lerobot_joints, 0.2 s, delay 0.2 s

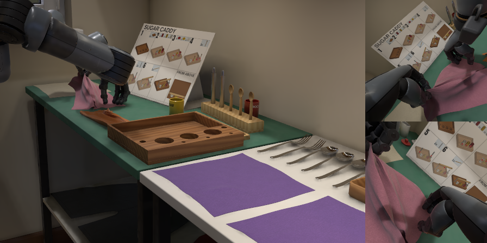R joints 54 34 -66 99 36 -84 78, 583 -14 823, -17 1 -99, 98 -9 -17, 29, tips 17 24 124, 26 70 125, 6 70 124, -15 70 121. L joints 60 71 -69 115 59 -48 39, 602 155 896, 0 0 -100, -88 47 0, 0, tips 18 -43 122, 25 -58 123, 6 -51 125, -13 -51 121. Torso joints 601. Base. Camera -591 -1310 1264, 74 61 -29, 64 -77 2
{"right_j1.pos": 54.3, "right_j2.pos": 33.7, "right_j3.pos": -65.5, "right_j4.pos": 99.2, "right_j5.pos": 36.1, "right_j6.pos": -83.8, "right_j7.pos": 77.8, "right_grip.pos": 31, "right_thumb_x.pos": 17.1, "right_thumb_y.pos": 24.4, "right_thumb_z.pos": 123.7, "right_index_x.pos": 25.6, "right_index_y.pos": 70.1, "right_index_z.pos": 124.7, "right_middle_x.pos": 5.6, "right_middle_y.pos": 70.2, "right_middle_z.pos": 124.3, "right_ring_x.pos": -14.7, "right_ring_y.pos": 70.4, "right_ring_z.pos": 120.9, "left_j1.pos": 59.8, "left_j2.pos": 71.2, "left_j3.pos": -68.9, "left_j4.pos": 115.1, "left_j5.pos": 59.0, "left_j6.pos": -48.1, "left_j7.pos": 39.1, "left_grip.pos": 0, "left_thumb_x.pos": 17.9, "left_thumb_y.pos": -43.2, "left_thumb_z.pos": 122.3, "left_index_x.pos": 24.5, "left_index_y.pos": -57.9, "left_index_z.pos": 123.1, "left_middle_x.pos": 5.6, "left_middle_y.pos": -51.5, "left_middle_z.pos": 124.7, "left_ring_x.pos": -12.9, "left_ring_y.pos": -51.3, "left_ring_z.pos": 121.0, "t1.pos": 601.5, "forward.pos": 0.0, "left.pos": 0.0, "turn_left.pos": 0.0}

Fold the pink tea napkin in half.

{"right_j1.pos": 54.2, "right_j2.pos": 33.7, "right_j3.pos": -65.6, "right_j4.pos": 99.1, "right_j5.pos": 35.9, "right_j6.pos": -83.5, "right_j7.pos": 77.8, "right_grip.pos": 31, "right_thumb_x.pos": 17.2, "right_thumb_y.pos": 23.6, "right_thumb_z.pos": 123.8, "right_index_x.pos": 25.6, "right_index_y.pos": 70.5, "right_index_z.pos": 125.1, "right_middle_x.pos": 5.6, "right_middle_y.pos": 69.5, "right_middle_z.pos": 124.1, "right_ring_x.pos": -15.1, "right_ring_y.pos": 70.0, "right_ring_z.pos": 120.9, "left_j1.pos": 59.8, "left_j2.pos": 71.2, "left_j3.pos": -68.9, "left_j4.pos": 115.1, "left_j5.pos": 59.0, "left_j6.pos": -48.1, "left_j7.pos": 39.1, "left_grip.pos": 1, "left_thumb_x.pos": 22.3, "left_thumb_y.pos": -75.9, "left_thumb_z.pos": 103.0, "left_index_x.pos": 23.2, "left_index_y.pos": -42.5, "left_index_z.pos": 116.0, "left_middle_x.pos": 5.6, "left_middle_y.pos": -38.7, "left_middle_z.pos": 118.5, "left_ring_x.pos": -13.0, "left_ring_y.pos": -51.2, "left_ring_z.pos": 121.0, "t1.pos": 601.5, "forward.pos": 0.1, "left.pos": 0.0, "turn_left.pos": 0.0}
